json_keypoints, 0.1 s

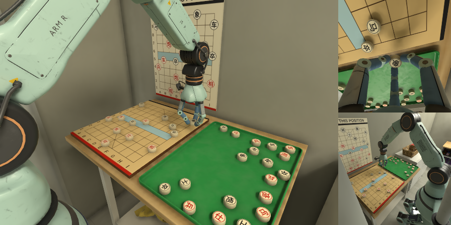R 494 -106 65, 0 0 -100, 58 -81 0, 26, tips 0 -20 146, 20 11 146, -17 10 146. Base. Camera -104 -380 413, 76 49 -43, 52 -85 -4
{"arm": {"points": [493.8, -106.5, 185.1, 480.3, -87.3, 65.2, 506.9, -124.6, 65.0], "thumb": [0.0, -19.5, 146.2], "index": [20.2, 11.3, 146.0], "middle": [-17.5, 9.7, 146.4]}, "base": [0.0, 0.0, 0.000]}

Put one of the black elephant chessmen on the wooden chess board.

{"arm": {"points": [508.2, -93.9, 185.0, 496.5, -83.3, 65.1, 520.4, -102.6, 65.0], "thumb": [0.0, -15.5, 144.2], "index": [15.6, 8.8, 143.8], "middle": [-11.9, 6.4, 143.5]}}
